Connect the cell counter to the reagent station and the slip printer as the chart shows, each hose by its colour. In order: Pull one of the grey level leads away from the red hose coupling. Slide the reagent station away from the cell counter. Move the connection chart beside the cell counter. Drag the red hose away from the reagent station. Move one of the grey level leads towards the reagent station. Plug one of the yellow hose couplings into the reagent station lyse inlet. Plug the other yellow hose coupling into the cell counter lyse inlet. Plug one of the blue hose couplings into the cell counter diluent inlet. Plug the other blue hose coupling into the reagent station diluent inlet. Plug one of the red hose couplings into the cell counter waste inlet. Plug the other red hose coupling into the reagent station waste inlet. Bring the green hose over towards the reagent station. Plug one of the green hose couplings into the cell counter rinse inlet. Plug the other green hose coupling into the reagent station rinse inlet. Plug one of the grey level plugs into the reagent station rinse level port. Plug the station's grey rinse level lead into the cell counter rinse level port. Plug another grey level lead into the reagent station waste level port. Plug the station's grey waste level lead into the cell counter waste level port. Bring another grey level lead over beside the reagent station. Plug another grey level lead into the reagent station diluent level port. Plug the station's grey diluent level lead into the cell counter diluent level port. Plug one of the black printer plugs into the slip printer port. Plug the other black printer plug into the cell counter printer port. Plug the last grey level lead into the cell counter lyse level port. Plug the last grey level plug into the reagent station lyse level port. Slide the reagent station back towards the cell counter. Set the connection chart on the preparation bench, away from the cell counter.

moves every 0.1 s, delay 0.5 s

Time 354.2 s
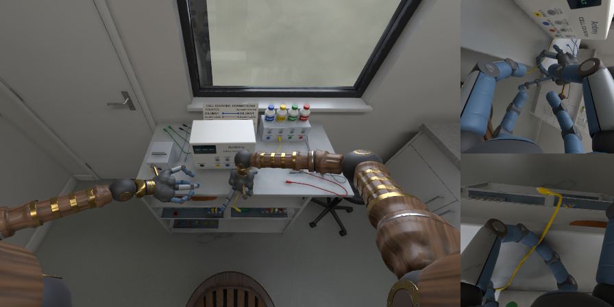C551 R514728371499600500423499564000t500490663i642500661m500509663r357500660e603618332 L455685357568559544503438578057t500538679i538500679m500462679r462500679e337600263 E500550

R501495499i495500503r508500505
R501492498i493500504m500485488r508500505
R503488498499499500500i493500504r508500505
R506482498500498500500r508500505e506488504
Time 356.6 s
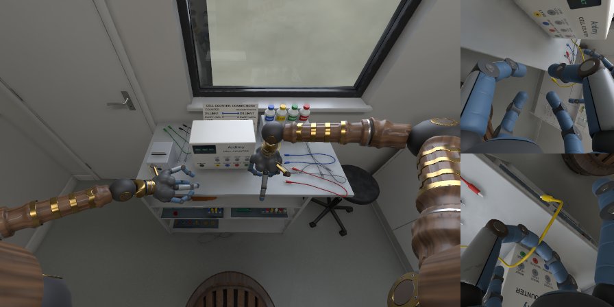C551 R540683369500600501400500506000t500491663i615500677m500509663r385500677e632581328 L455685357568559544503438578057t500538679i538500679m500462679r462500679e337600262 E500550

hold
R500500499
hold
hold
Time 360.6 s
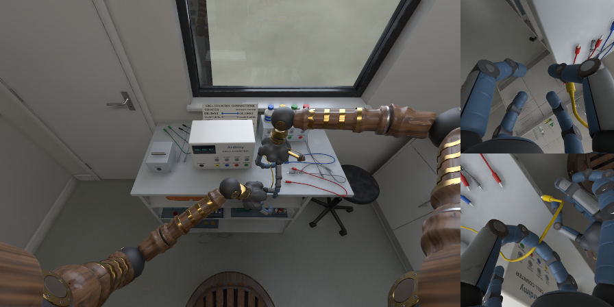C551 R545673372500600500401500485000t500491663i615500677m500509663r385500677e633573326 L544708348563575520475495597057t500538679i538500679m500462679r462500679e417671272 E500550

L503487509
L504490511499500500500
L505491513499500500500
L505490513
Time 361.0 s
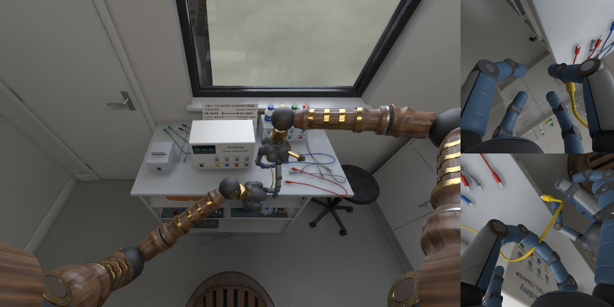C551 R545673372500600500401500485000t500491663i615500677m500509663r385500677e633573326 L544707349563575520475495597057t500538679i538500679m500462679r462500679e417671273 E500550

L505491511499500500500
L504492510
L502495506
L499498502500500499500
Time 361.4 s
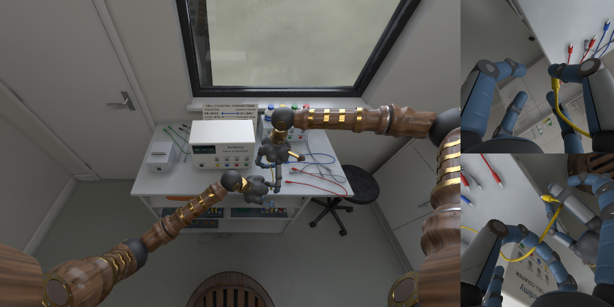C551 R545673372500600500401500485000t500491663i615500677m500509663r385500677e633573326 L546703355563576518475497597057t500538679i538500679m500462679r462500679e419669281 E500550

hold
hold
L499499498
hold
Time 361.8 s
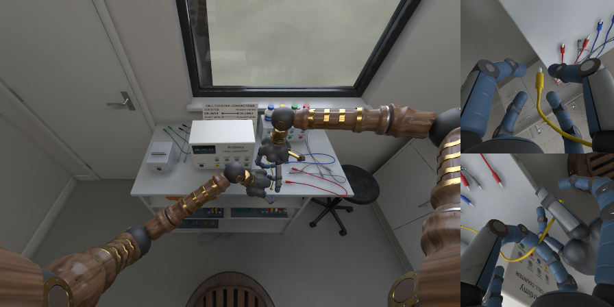C551 R545673372500600500401500485000t500491663i615500677m500509663r385500677e633573326 L549700359563576517475498597057t500538679i538500679m500462679r462500679e420666288 E500550

hold
L499499498
hold
hold
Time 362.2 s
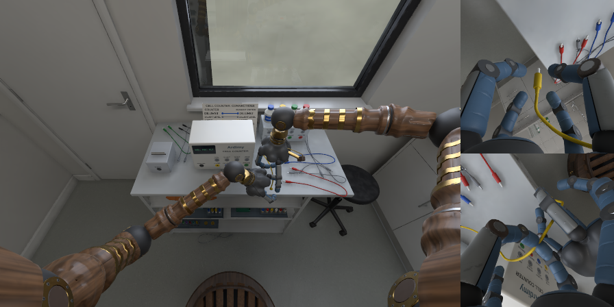C551 R545673372500600500401500485000t500491663i615500677m500509663r385500677e633573326 L548700359563576517475499597057t500538679i538500679m500462679r462500679e420666287 E500550

hold
Lt500495500i494500500m500507500r506500500
L499500500t500489500i488500500m500512500r512500500
Lt500488500i488500499m500513499r512500499
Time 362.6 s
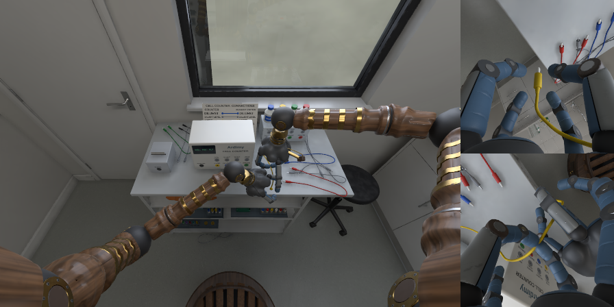C551 R545673372500600500401500485000t500491663i615500677m500509663r385500677e633573326 L548700359563576517475499597057t500538679i538500679m500462679r462500679e420666287 E500550

L499499499t500498499i495500498m500505498r505500498
Lt500495498i491500496m500510496r509500496
Lt500499500i499500500m500501500r501500500
Lt500495499i495500499m500506499r505500499
Lt500493498i492500497m500508497r508500497
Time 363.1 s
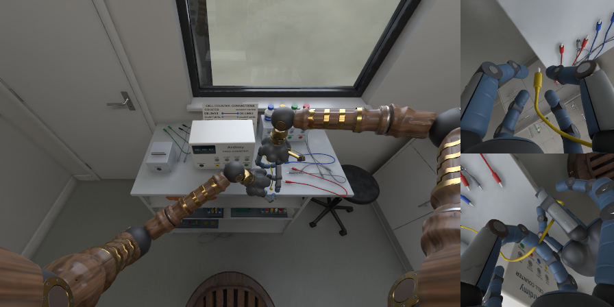C551 R545673372500600500401500485000t500491663i615500677m500509663r385500677e633573326 L548700359563576517475499597038t500529679i529500679m500471679r471500679e420666287 E500550

Lt500491496i488500494m500512494r512500494
Lt500502501i503500501m500497501r497500501
Lt500501501i501500501m500499501r499500501
Lt500499499i497500499m500503499r503500499
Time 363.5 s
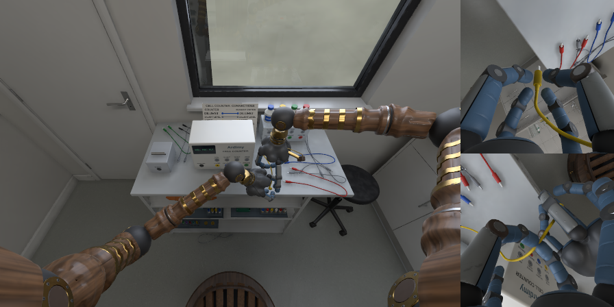C551 R545673372500600500401500485000t500491663i615500677m500509663r385500677e633573326 L548700359563576517475499597030t500526678i524500678m500476678r476500678e420666287 E500550

Lt500493497i490500496m500510496r510500496
Lt500501502i504500503m500496503r496500503
Lt500502504i509500505m500496505r491500505
Lt500504502i505500503m500494504r495500503
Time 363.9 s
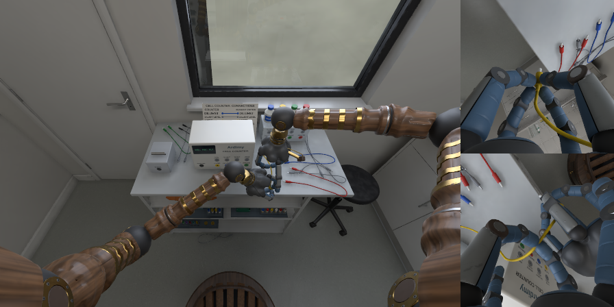C551 R545673372500600500401500485000t500491663i615500677m500509663r385500677e633573326 L548700359563576517475499597022t500522677i520500676m500481676r480500676e420666287 E500550

Lt500497498i494500498m500505498r506500498
Lt500498501i499500501m500501501r501501501
Lt500497501i497500501m500503501r503501501
Li499500502r501500502
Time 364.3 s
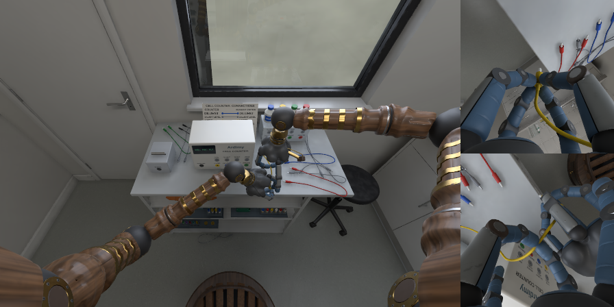C551 R545673372500600500401500485000t500491663i615500677m500509663r385500677e633573326 L548700359563576517475499597019t500521678i520500677m500482677r480500677e420666287 E500550

Lt500495500i496500500m500504500r504500500
Lt500495500i495500500m500505500r505500500
Lt500495500i495500500m500505500r505500500
Lt500501500i499500500m500500499r505500500
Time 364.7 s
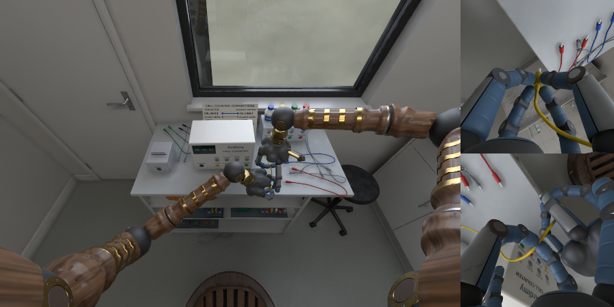C551 R545673372500600500401500485000t500491663i615500677m500509663r385500677e633573326 L548700359563576517475499597017t500519679i519500678m500483679r481500678e420666287 E500550

Lt500496498i496500498m500505498r503500498
Lt500492496i490500494m500511494r509500495
Lt500488495i484500492m500516492r513500492
Lt500490495i487500493m500513493r511500494
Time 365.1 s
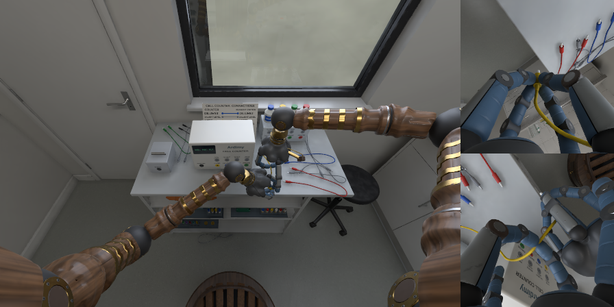C551 R545673372500600500401500485000t500491663i615500677m500509663r385500677e633573326 L548700359563576517475499597011t500516680i516500680m500485680r485500679e420666287 E500550

hold
hold
hold
hold
